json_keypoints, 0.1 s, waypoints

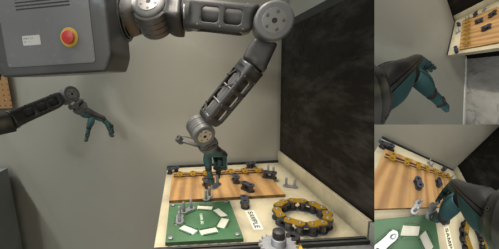R 143 -403 101, -2 -4 -100, 92 -40 0, 22, tips 15 21 124, 15 72 125, 7 45 63, -10 43 56. L 352 121 209, -1 -1 -100, -71 71 0, 96, tips 15 12 123, 21 -106 124, 4 -106 125, -13 -107 122. Base. Camera -713 -439 456, 97 14 -18, 14 -99 -5
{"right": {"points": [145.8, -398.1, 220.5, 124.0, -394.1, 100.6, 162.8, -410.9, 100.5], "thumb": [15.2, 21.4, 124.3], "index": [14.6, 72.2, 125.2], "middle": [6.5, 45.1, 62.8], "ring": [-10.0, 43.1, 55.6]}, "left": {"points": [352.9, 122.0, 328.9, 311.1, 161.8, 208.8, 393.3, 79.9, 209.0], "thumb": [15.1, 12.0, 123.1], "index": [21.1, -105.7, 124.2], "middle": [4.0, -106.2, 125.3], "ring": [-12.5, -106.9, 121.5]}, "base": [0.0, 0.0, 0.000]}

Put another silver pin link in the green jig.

{"right": {"points": [113.2, -393.9, 220.3, 97.9, -392.5, 100.5, 120.7, -406.9, 100.5], "thumb": [16.1, 34.0, 121.6], "index": [16.2, 59.7, 122.5], "middle": [6.6, 44.3, 63.6], "ring": [-10.0, 43.1, 55.5]}, "left": {"points": [352.5, 122.7, 329.2, 310.8, 162.0, 208.8, 394.1, 81.3, 209.5], "thumb": [15.0, 12.0, 123.1], "index": [21.1, -105.6, 124.2], "ring": [-12.6, -106.9, 121.5]}, "base": [0.0, -0.1, 0.000]}
